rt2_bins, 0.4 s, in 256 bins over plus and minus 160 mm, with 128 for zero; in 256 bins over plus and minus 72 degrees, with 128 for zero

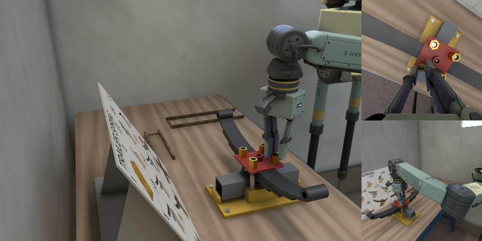R 705 180 135, 1 0 -100, 18 -98 0, 17. Base. Camera 1268 666 515, -49 -78 -39, -84 54 -3

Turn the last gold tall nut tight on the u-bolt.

0 129 131 128 128 129 50 234 128 128 128
